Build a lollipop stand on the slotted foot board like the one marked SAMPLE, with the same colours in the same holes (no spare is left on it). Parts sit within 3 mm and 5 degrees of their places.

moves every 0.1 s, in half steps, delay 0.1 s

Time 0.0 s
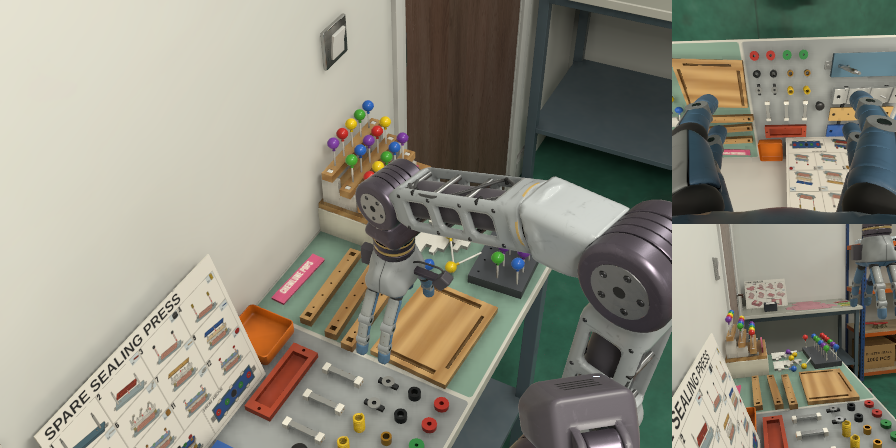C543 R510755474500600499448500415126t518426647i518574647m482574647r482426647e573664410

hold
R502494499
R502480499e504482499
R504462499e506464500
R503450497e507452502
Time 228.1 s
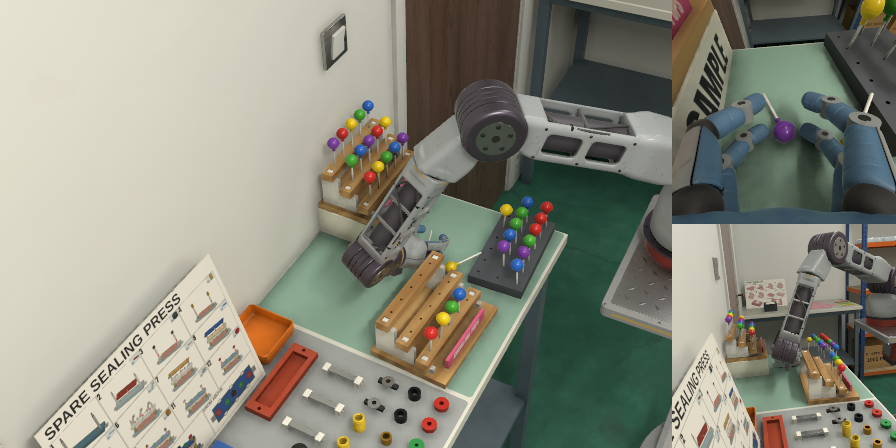C543 R533828590553549569580500440032t518476647i518524647m482524647r482476647e554719550

Rt500505500i500495500m500494500r500506500
Rt500505500i500495500m500494500r500506500
Rt500505500i500495500m500494500r500506500
Rt500505500i500495500m500499499r500501499
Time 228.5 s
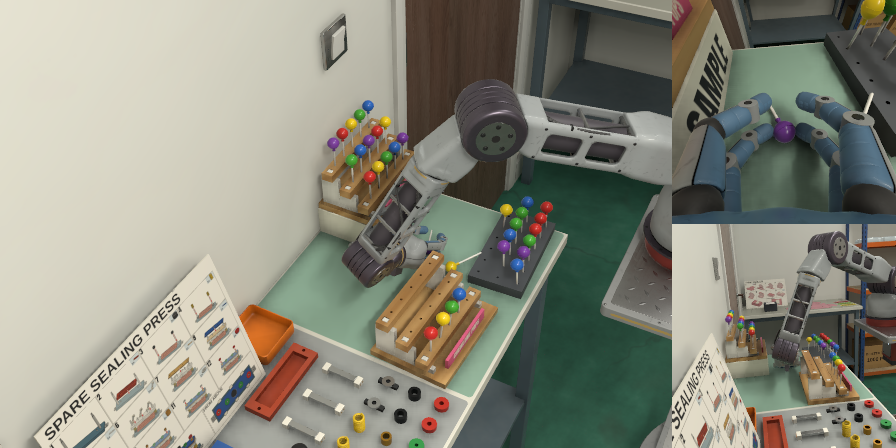C543 R533828590553550569580500440020t518483647i518518647m482519648r482481648e554719550

Rt500505500i500495500m500500499r500500499
Rt500505500i500495500
Rt500505500i500495500
Rt500505500i500495500
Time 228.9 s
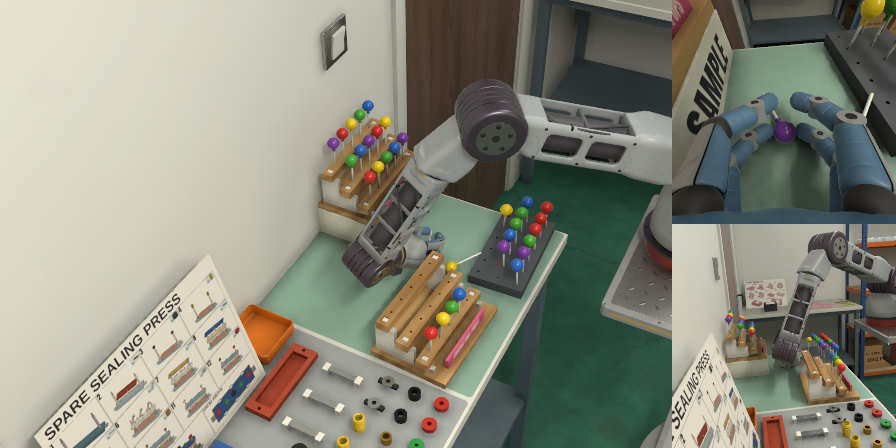C543 R533828590553550569580500440008t518489647i518513647m482520647r482480647e554719550

Rt500505500i500495500
Rt500505500i500495500
Rt500504500i500495500
Rt500501499i500497499m500496499r500504499
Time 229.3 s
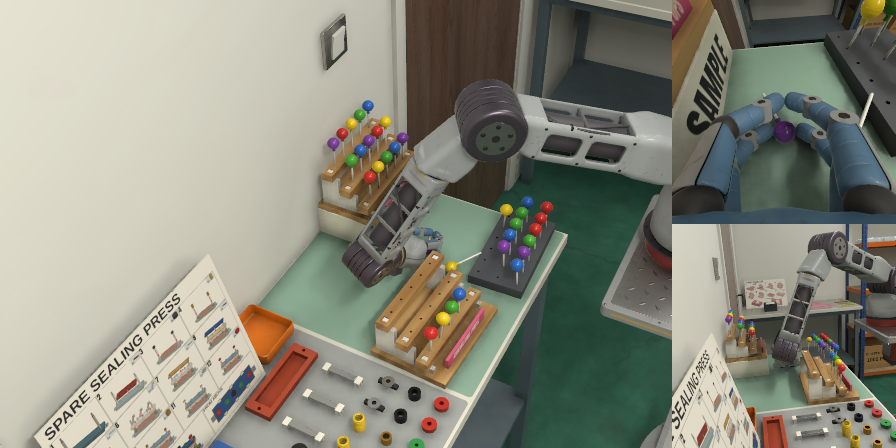C543 R533828590553549569580500440000t518494647i518508647m482520647r482480647e554719550

Rt500504497i500493496m500491497r500509497
Rt500502498i500496497m500494498r500506498
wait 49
R500476500
R499450498499498503500
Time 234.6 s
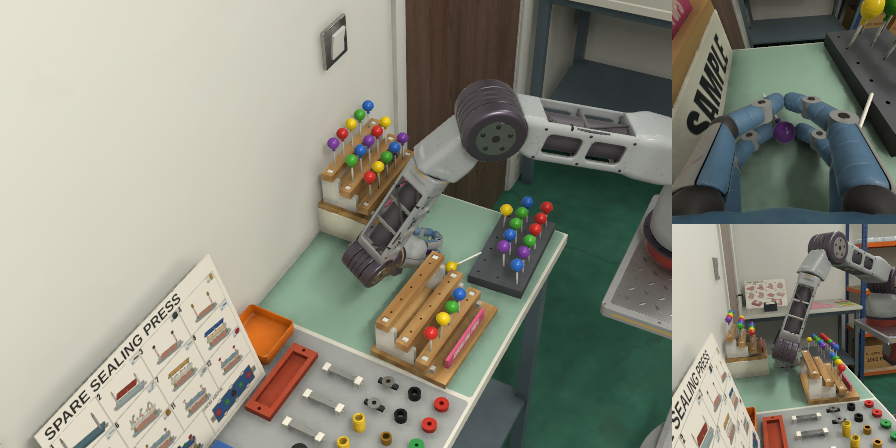C543 R533827590553549569580500440000t518494646i518507646m482519646r482481646e555718550

R502430495501492516500
R506428492502484531500
R509424490500478544500
R509426490495476553500
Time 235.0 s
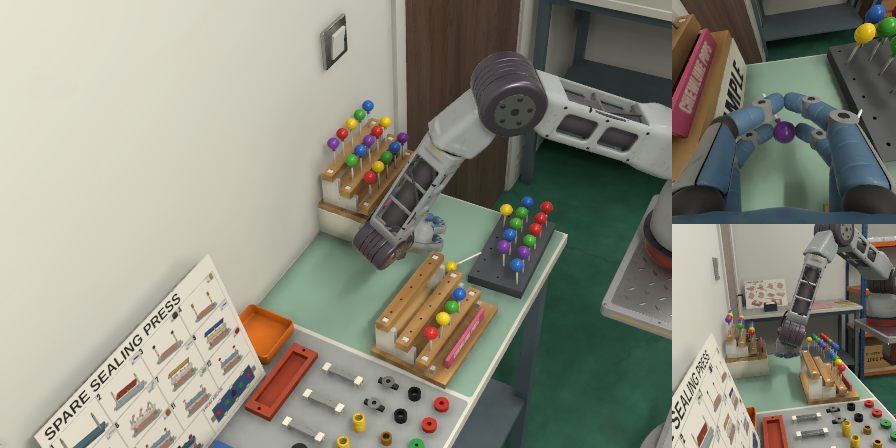C543 R534813589536557574584515447000t518494646i518507646m482519646r482481646e564699548

R511426490489478559500
R513428487483482561500
R515432482476486559500
R516440478468490555500
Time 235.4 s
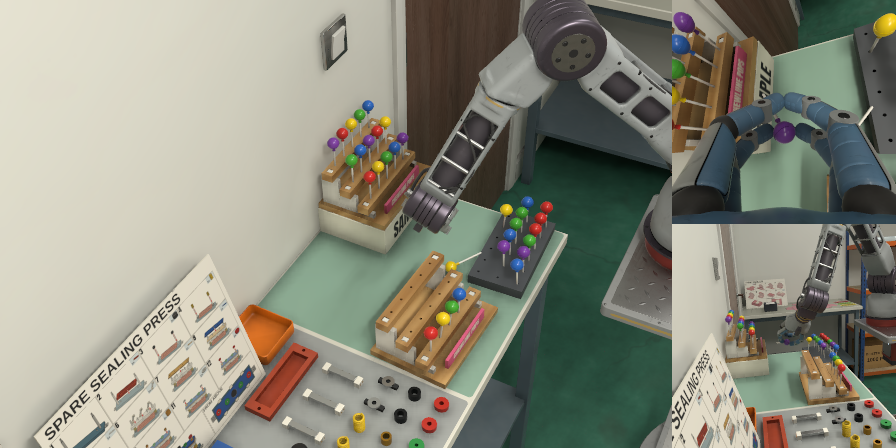C543 R535799586499572569578544455000t518494646i518507646m482519646r482481646e586674548

R520450472463492551500
R522458465457494548500
R527468455451496542500
R531476447447498537500
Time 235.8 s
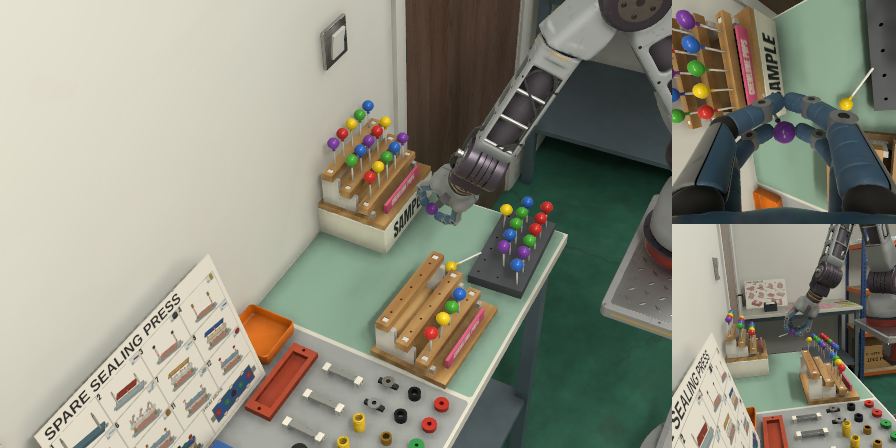C543 R538791578470584546563554444000t518494646i518507646m482519646r482481646e608659553

R534488440442500528500
R533494436441502520500
R528500446451502511500
R521502461465502503500
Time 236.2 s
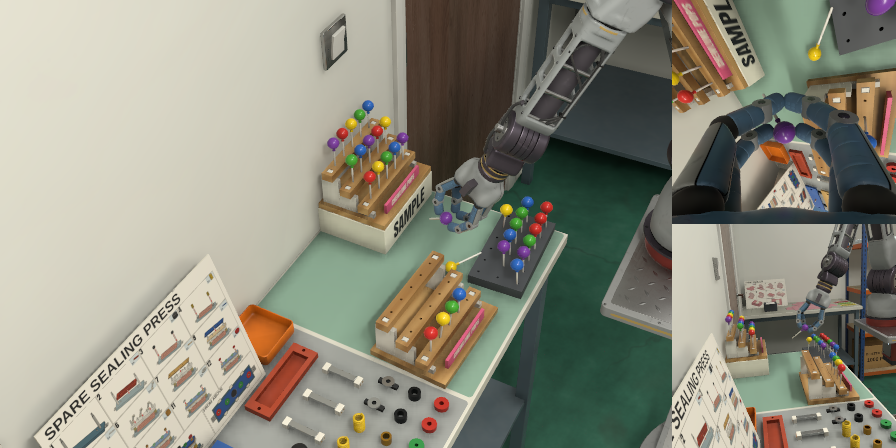C543 R545789565457589514555538425000t518494646i518507646m482519646r482481646e622653556

R514502472473502501500
R510502473475502500500
R512502473475500500500
R515504470469502496500
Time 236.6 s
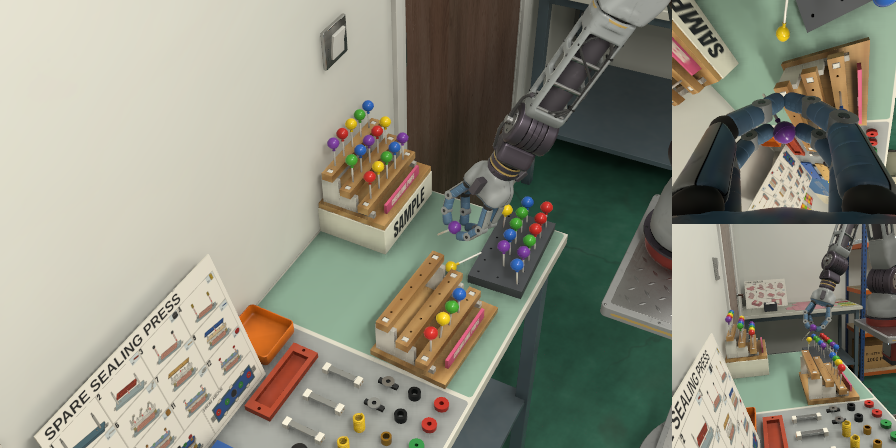C543 R547789559456590498553525419000t518494646i518507646m482519646r482481646e625652557

R519508462460504488500
R520516459456506481500
R517532463452508472500
R513544470450510466500
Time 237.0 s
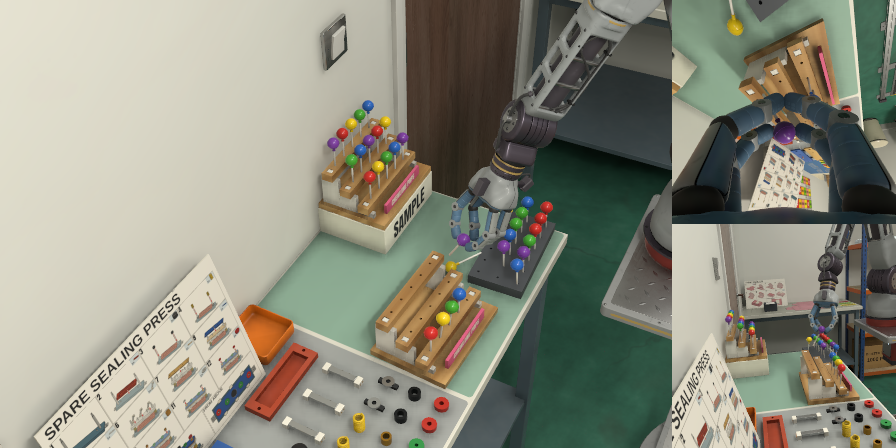C543 R552793550469590470550489414000t518494646i518507646m482519646r482481646e620654560

R508552480453510463500
R508550487460508465500
R504548492475504477500
R501540496488502489500
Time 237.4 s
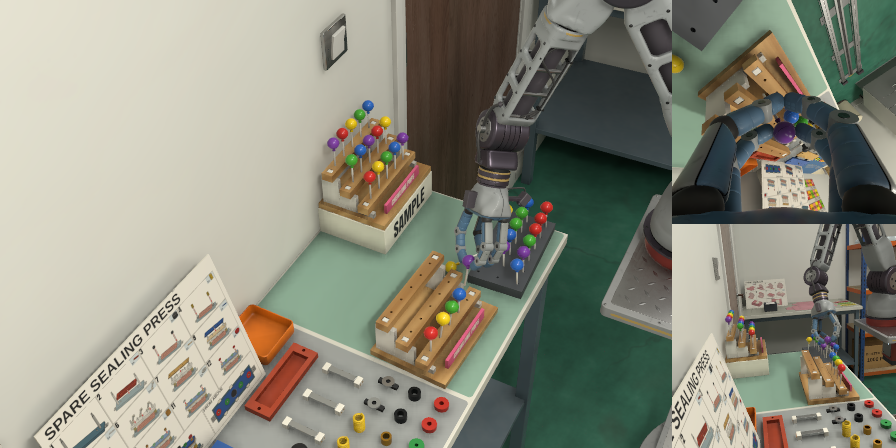C543 R553802547484586452540461417000t518494646i518507646m482519646r482481646e603662568

R499524498497500497500
hold
hold
hold
hold
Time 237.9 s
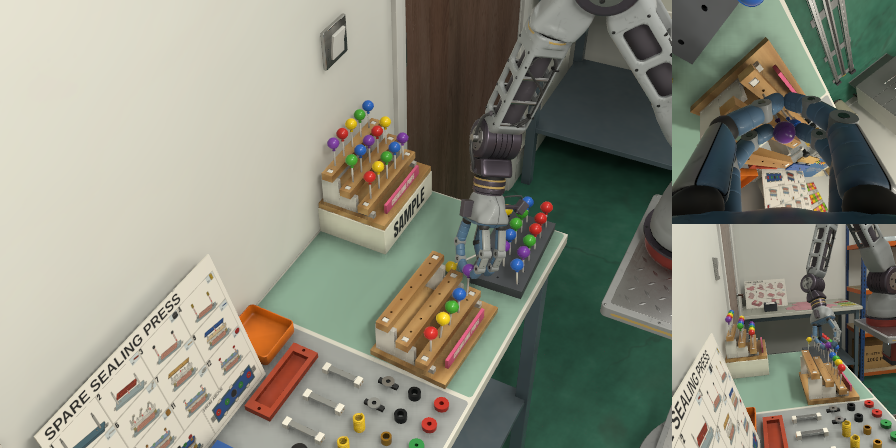C543 R553805547485586450540459418000t518494646i518507646m482519646r482481646e600664569

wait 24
R497500497
R496500495
R496500495
hold
hold
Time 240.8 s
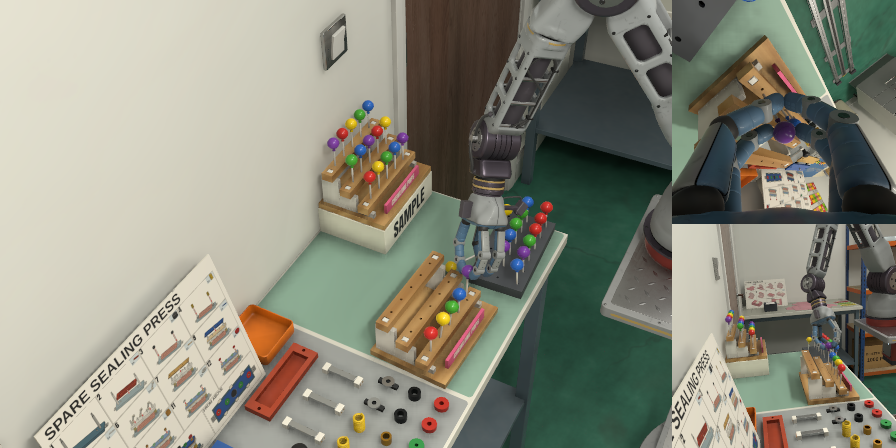C543 R553805546485586450540459418000t518494646i518507646m482519646r482481646e599664568

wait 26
R497500497
R494500496
hold
R497500499
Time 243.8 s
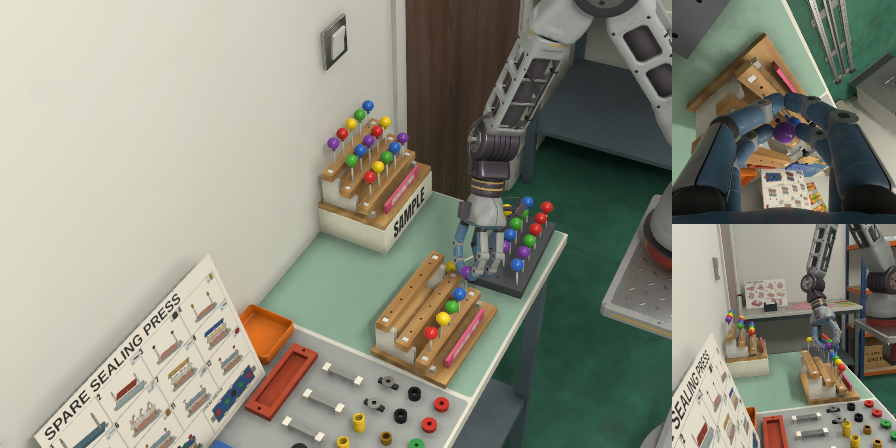C543 R552805545485586450540459418000t518494646i518507646m482519646r482481646e599665568

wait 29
R497500497
R494500496
hold
hold
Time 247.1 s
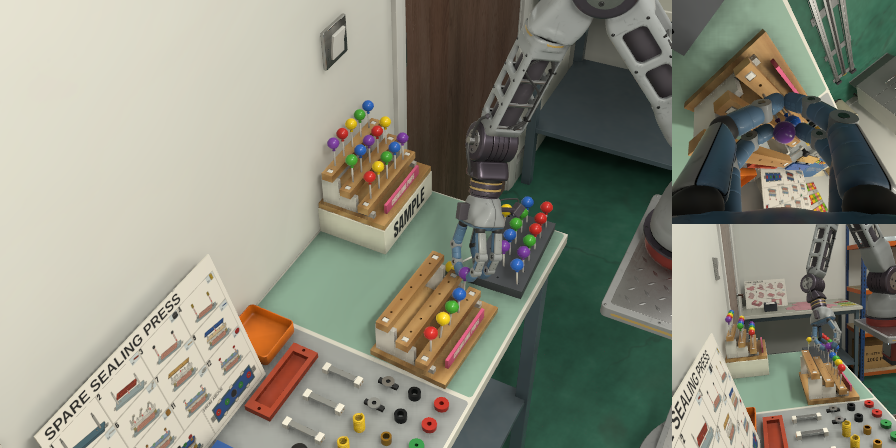C543 R551805545485586450540459418000t518494646i518507646m482519646r482481646e599665568

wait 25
R510500509501498496500
R518500517499498492500
R515500514499498492500
R505502502
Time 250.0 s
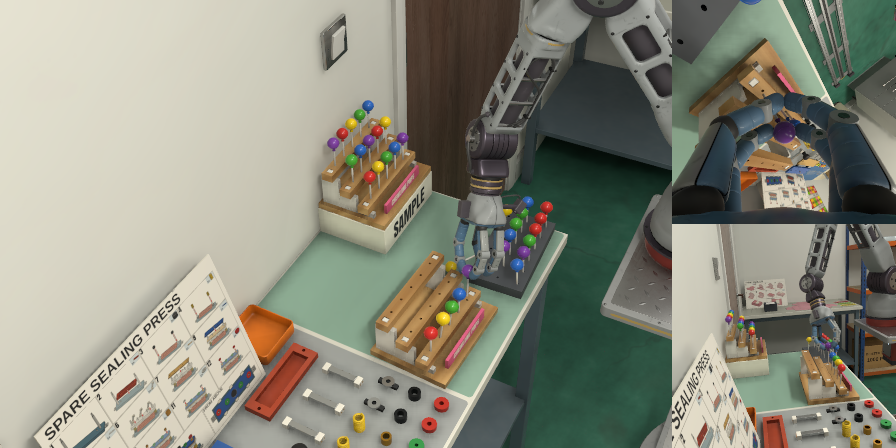C543 R554805547489586450539457418000t518494646i518507646m482519646r482481646e599665569

hold
hold
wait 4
R500502500
R499504498
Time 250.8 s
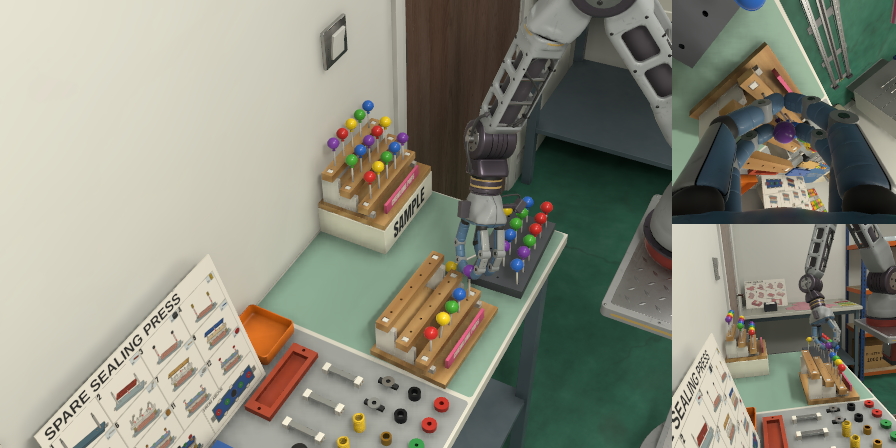C543 R553805547490586450539457418000t518494646i518507646m482519646r482481646e598665569

R497506499
R497506497
R497506497
R497506497
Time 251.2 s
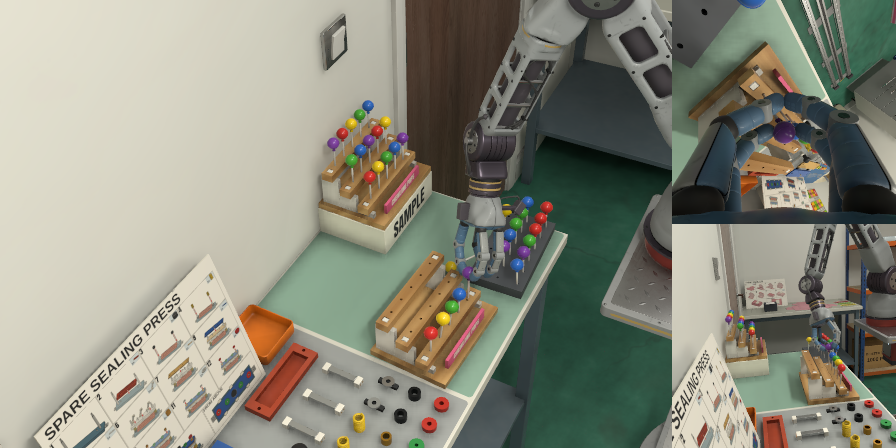C543 R553806546490586450539457418000t518494646i518507646m482519646r482481646e597666569

R497506499
R497504499
R499504498
R500506500
